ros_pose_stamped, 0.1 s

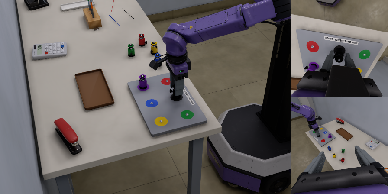R 510 -160 310, 58 59 -55, 78 -59 19, 94. L 581 267 57, 0 0 -100, 2 100 0, 38. Camera 982 1301 946, -20 -74 -64, -95 30 -5
right_pose: {position: {x: 0.5097, y: -0.1599, z: 0.3098}, orientation: {x: -0.767, y: -0.435, z: -0.454, w: 0.130}}
right_gripper: {position: 0.0940}
left_pose: {position: {x: 0.5806, y: 0.2674, z: 0.0570}, orientation: {x: 0.008, y: 1.000, z: 0.000, w: 0.000}}
left_gripper: {position: 0.0379}

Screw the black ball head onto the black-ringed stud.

right_pose: {position: {x: 0.5095, y: -0.1600, z: 0.3098}, orientation: {x: -0.767, y: -0.435, z: -0.454, w: 0.130}}
left_pose: {position: {x: 0.5808, y: 0.2672, z: 0.0589}, orientation: {x: -0.279, y: 0.960, z: -0.001, w: 0.000}}
